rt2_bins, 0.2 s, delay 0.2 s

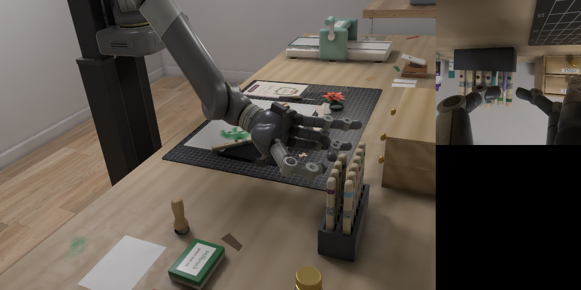R 807 -388 92, 93 -17 -32, 19 98 1, 27, tips 0 -26 158, 30 122 159, 0 24 160, -30 122 159. Camera 985 -1066 522, -47 75 -47, 87 48 -11

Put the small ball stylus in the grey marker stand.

0 107 132 150 133 153 130 209 128 128 128 128 128 128 128 128 128 128 128 128
